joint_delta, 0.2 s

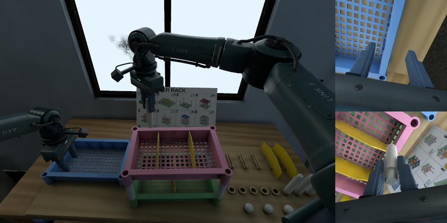R joints 100 25 -94 73 -81 93 -64, 551 -137 351, -1 0 -100, 93 36 -1, 22. L joints 89 19 -117 59 -76 66 -77, 584 168 159, 0 0 -100, -92 40 0, 50. Torso joints 482. Base. Head -22 37. Camera 110 -32 664, 75 -29 -60, -37 -93 0

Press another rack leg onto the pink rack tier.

R491417502390495498473478 B500500500
